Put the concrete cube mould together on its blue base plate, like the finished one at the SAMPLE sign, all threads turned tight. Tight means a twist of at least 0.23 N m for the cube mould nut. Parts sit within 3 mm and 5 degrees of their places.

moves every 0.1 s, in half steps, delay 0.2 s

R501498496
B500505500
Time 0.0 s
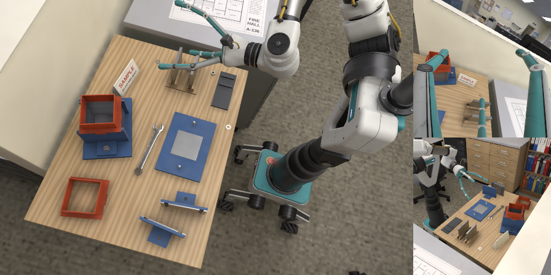C568 R495657382413531537541504591175t500404700i583548700m417548700e576591431

B499517500
B498533500
B497547500
B496556500
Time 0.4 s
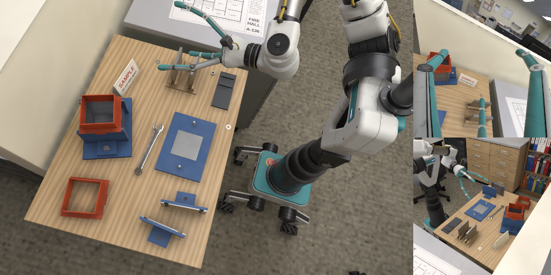C568 R495657380413531537541505591175t500404700i583548700m417548700e575591428

B496559500
B497555500
B497545500
B498530500
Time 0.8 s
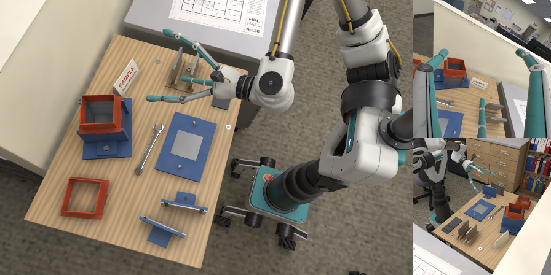C568 R488657355413531537540504591175t500404700i583548700m417548700e569591405

B499513500
hold
hold
hold
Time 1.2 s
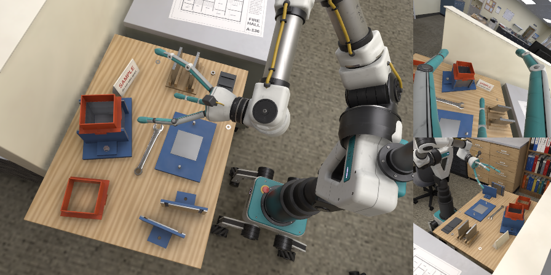C568 R485657344413531538541504591175t500404700i583548700m417548700e567591395

hold
hold
hold
hold
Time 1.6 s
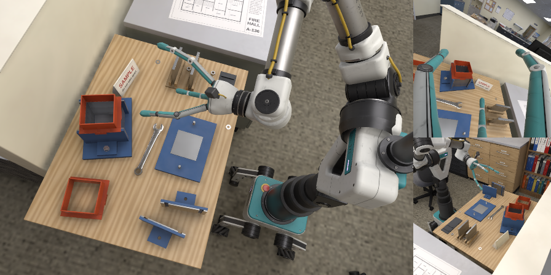C568 R486657347413531537541505591175t500404700i583548700m417548700e568591396

hold
hold
R512508479496498492500t500502500i498499500m502499500
R519520458493494483500t500508500i493496500m507496500
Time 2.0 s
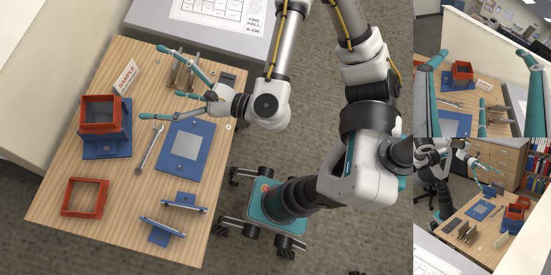C568 R486657346413531537541505591175t500404700i583548700m417548700e567591394

R530532434489490473500t500512500i490494500m510494500
R535540421484488467500t500511500i490494500m510494500
R539544414484488462500t500511500i491495500m509495500
R540546412482486462500t500511500i490495500m510495500
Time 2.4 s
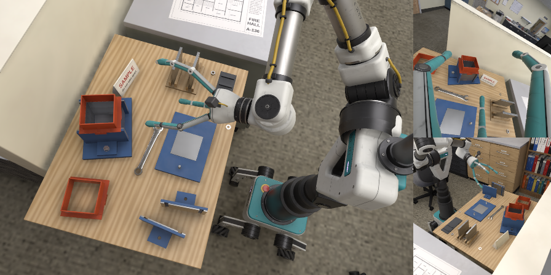C568 R489661339415541533538504592159t500414700i574543700m426543700e566591393

R540544412482484462500t500511500i491495500m509495500
R539546414481484463500t500511500i491494500m509495500e475528499
R537546415481484465500t500511500i491494500m509494500e472530494
R537548414481484465500t500511500i490494500m509494500
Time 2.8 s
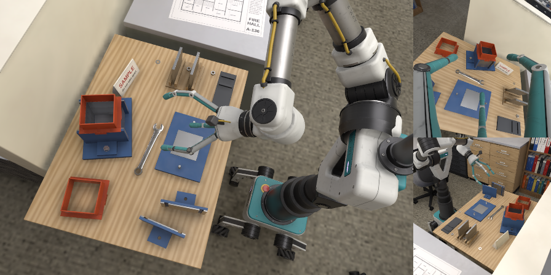C568 R496671324424562521532506595131t500428700i562536700m438536700e561595391

R537548414481482465500t500511500i490495500m510494500
R537550415479482465500t500511500i490495500m510495500
R536550417478482467500t500511500i490494500m510495500
R535552419478482467500t500512500i490494500m510494500
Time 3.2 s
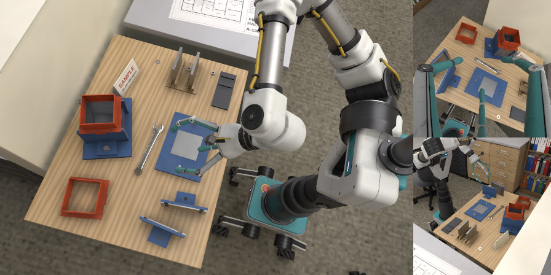C568 R503680309437578507524511596103t500443700i550529700m449529700e556600389

R535550421477482468500t500512500i490494500m510494500
R531550426479482471500t500512500i490494500m510494500
R527544437481484476500t500512500i489494500m511494500
R522536451485488482500t500512500i489494500m511494500
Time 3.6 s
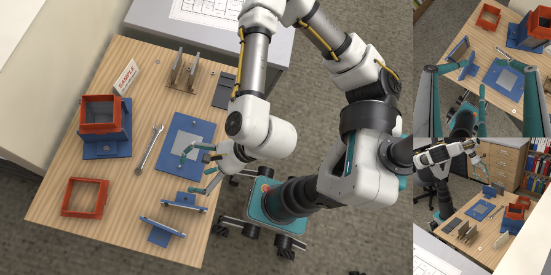C568 R510690295454588491518519597074t500458700i538522700m462522700e549609388

R514522467t500513500i489494500m511494500
R506510483495496496500t500506500i491495500m510494500
Rt500505500i495497500m505497500
Rt500504499i497498499m503498499
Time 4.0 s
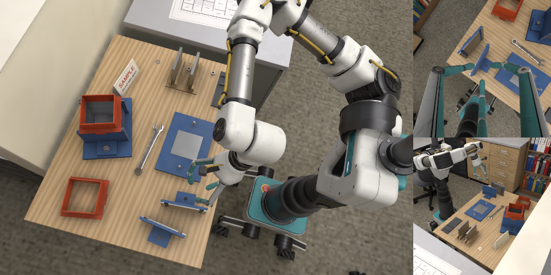C568 R514696286463591481514525596043t500474700i525514700m475515700e545618387

R503498499t500502500i499499500m501499500
hold
hold
hold
R502496494
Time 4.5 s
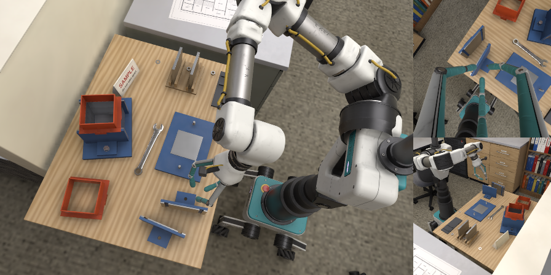C568 R514696286464591480513526596034t500477700i521512700m480512700e545619388

hold
hold
hold
hold
hold
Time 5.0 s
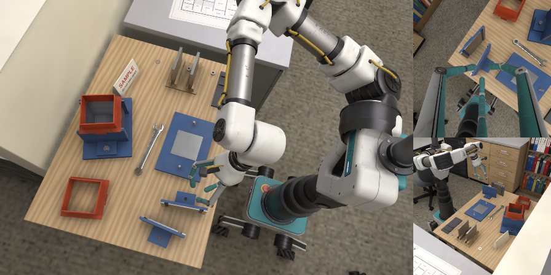C568 R514696286464591480513526596034t500477700i521512700m480512700e545619387

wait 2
R490520488508502496500
R474544478516502491500e472510447
R457572465526502486500
R448588460531502486500
R452600462531504486500
R464608470527504489500
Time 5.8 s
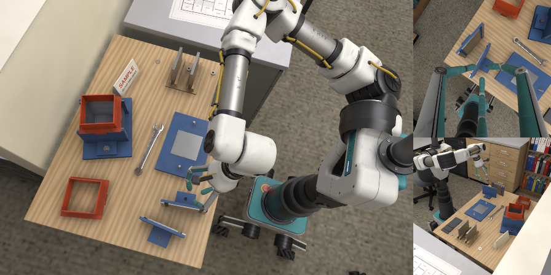C568 R511702284467594487515518597034t500477700i521512700m480512700e541620380

R479604482517502493500
R493596491
R499576497502500501500
R503558499
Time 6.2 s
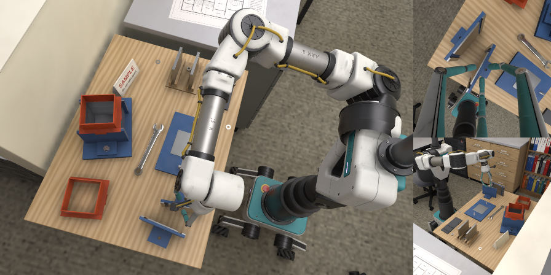C568 R504720279475597504517501598034t500477700i521512700m480512700e534628362

R503534499
hold
R501502498
Rt500504500i497498500m503498500
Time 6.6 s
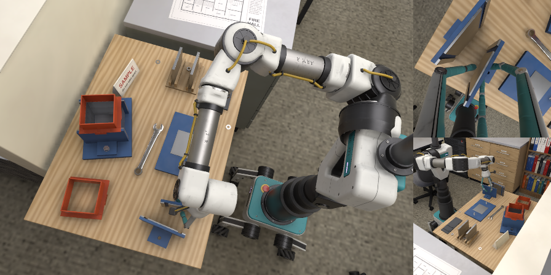C568 R504731279475597505517500598034t500477700i521512700m480512700e532634360

Rt500506500i495497500m505497500
Rt500506500m505497500
Rt500504500i495498500m504498500
Rt500507498i492495497m508495497
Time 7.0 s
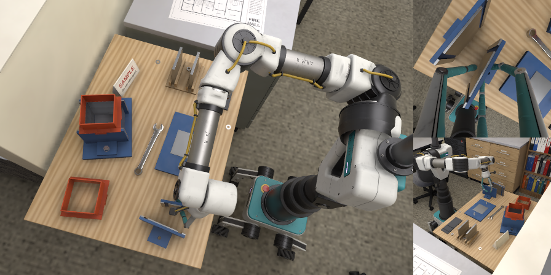C568 R504732279475597504517500598028t500480700i518510700m482510700e532634360

Rt500513496i484491494m516491494
Rt500501500i500499500m502498500
Rt500499501i504501502m501498502
Rm500497502
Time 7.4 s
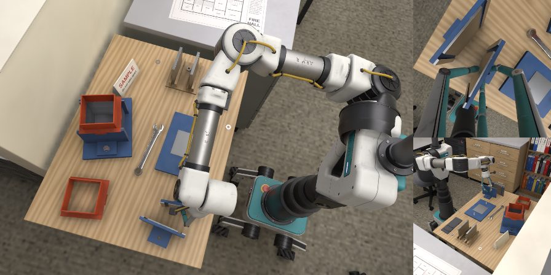C568 R504732279475597504517500598013t500486699i510507698m490507698e532634360

Rm502496501
Rm504495500
Rm505495499
Rm506494499
Rt500508497i491494496m509492495
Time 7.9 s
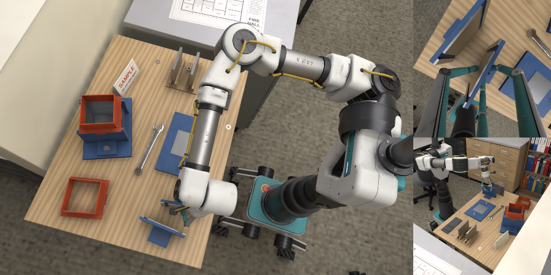C568 R504732280475597504517500598015t500485700i514508700m492507701e532634360

Rt500521492i476485489m524483487
Rt500532486i463478480m537475476
Rt500535484i467477480m537473475
Ri469477481m536473475
hold
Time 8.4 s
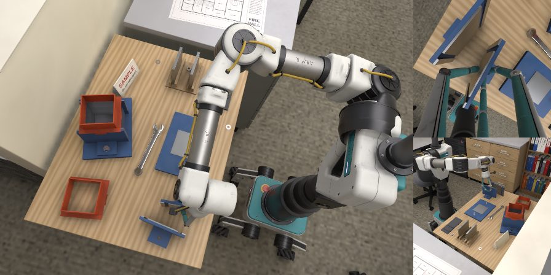C568 R504732279475597504517500598005t500488698i505506697m498506699e532634360

Rt500533485m535472475
Ri470476481
hold
Rm534471476
R501492496
R501480496
R502462501i471475482m534470476
R503440510
R504422529
R509408557i472476482m533470475
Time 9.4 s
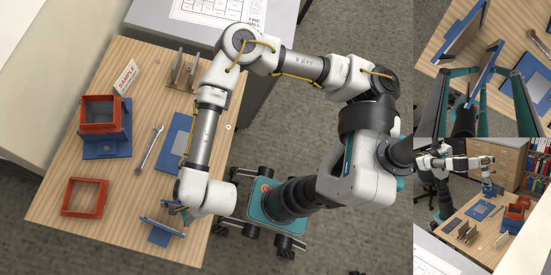C568 R504730280475597504517500598005t500487699i505505697m498505699e533634360

R510414584e532454588
R511426604500502500500e539460603
R514444615e545470610
R512454619
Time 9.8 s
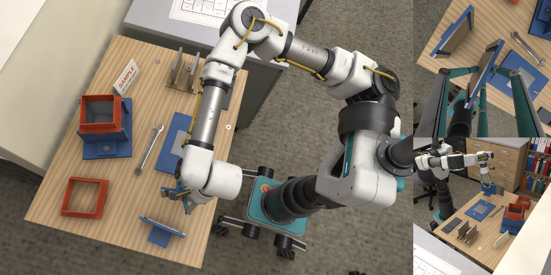C568 R505717289475597504517500598005t500487699i506505697m498505699e536627370

R512462621i473476482m532470475
R514468622e564488612
R513476624e570492608
R511482623502502501500i474476483m531469475
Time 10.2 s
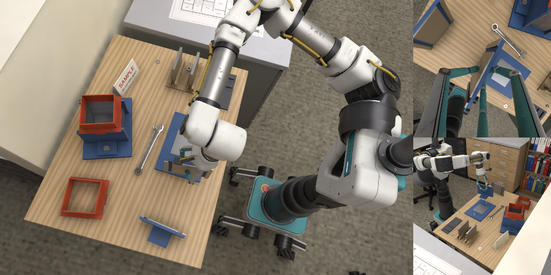C568 R506711310475597504518501598005t500487699i506505697m498505699e544623389

R512488619
R512494615
R511504604501502498500
R510512595t499535484i475476484m531469476
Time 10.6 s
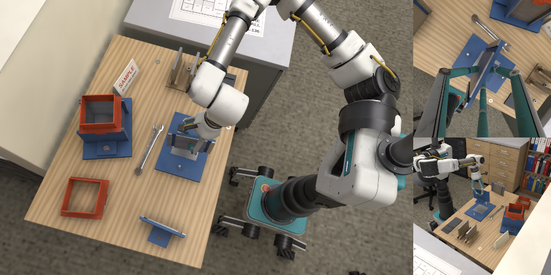C568 R508710331475597504519501598005t500487699i506505697m498505699e556622407

R509518575
R509524558e543520541
R505524538e527516525
R505524521t499535484i476476484m530468476e517512517
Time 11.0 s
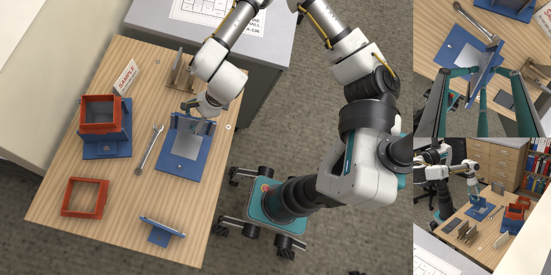C568 R509714347476597504519501598005t500487699i506505698m498505699e567627420

R504516508
R504506499
hold
R503490497t499535484i477476485
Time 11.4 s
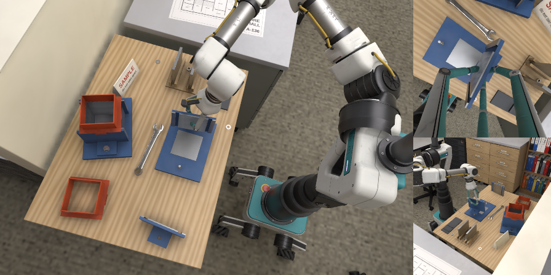C568 R509720352476597505519500598005t500486699i506505698m498505699e570629423

hold
hold
Rt499535484i478476485m529467476
hold
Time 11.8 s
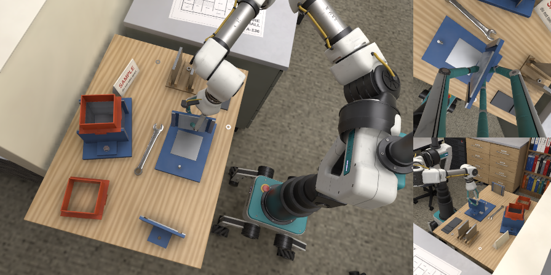C568 R509720352476597505519500598005t500486699i506504698m498504699e570630423

R503486497
hold
hold
Ri479476486m528467477
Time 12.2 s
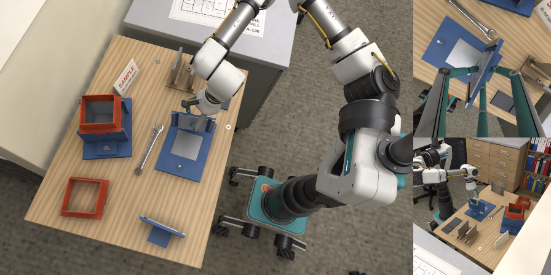C568 R509720352476597505519500598004t500486699i506504698m499504699e570630423

hold
hold
hold
Rt499536483i480477486m527467477
hold
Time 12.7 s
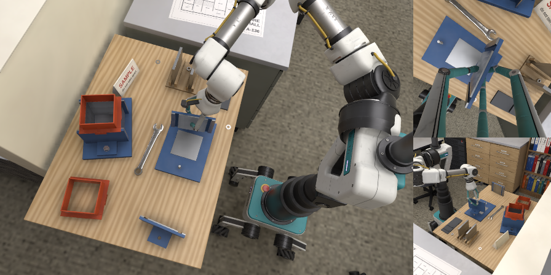C568 R509720352476597505519500598004t500485699i507504698m499504699e570630423

hold
R503490497501504503500t499537483i481477487m526466477
R504494495501512503500
R506500494501520503500
R506502494500524500500
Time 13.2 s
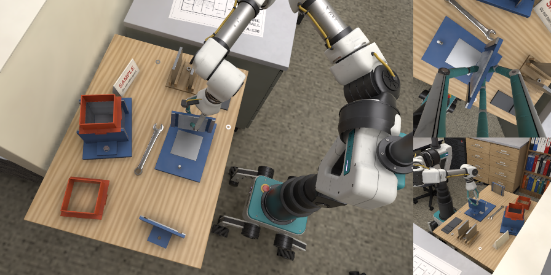C568 R509720352475597505520500598004t500485699i507503698m499503699e570630423

R506502494500522500500
R506502496
R503502497
R503502497
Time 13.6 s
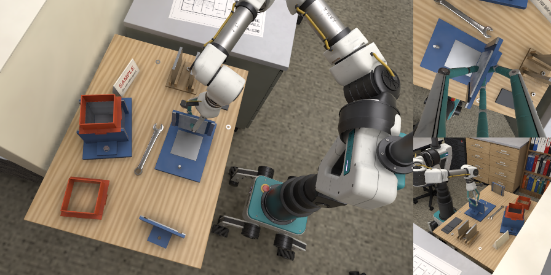C568 R510722352476597508533500595004t500485699i507503698m499503699e568630421

R503500497
Rt499537483i482477488m525466478
hold
hold
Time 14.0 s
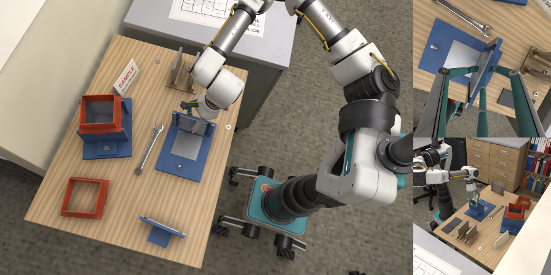C568 R510725352476597509534500594004t500485699i507503698m499503699e567631421

R503496497
R503504497
R503510497t499537483i483476487m525467478
R503508497
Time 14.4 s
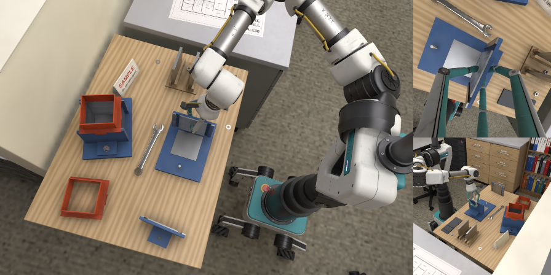C568 R510725352476597509534500594004t500485699i507503698m499503699e567631421

R500504494503498497500
R496500492507498492500
hold
R498494493
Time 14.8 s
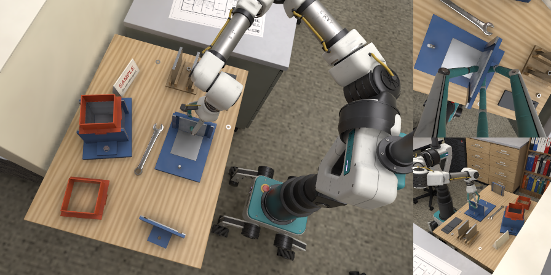C568 R510729351478597510533498594005t500485699i507503698m499503699e565633420

hold
hold
R503490497
hold
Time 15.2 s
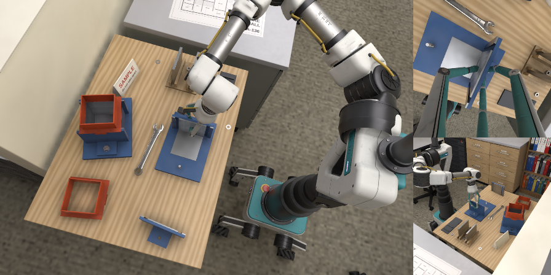C568 R510729351480597511533496594005t500485699i507503698m499503699e563633418

hold
R501490496t499538483i483475488m524468479
R503488497
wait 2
Rm523468479
Rt500536484i483478488m524471480
R501498496t500518493i493489495m511487492
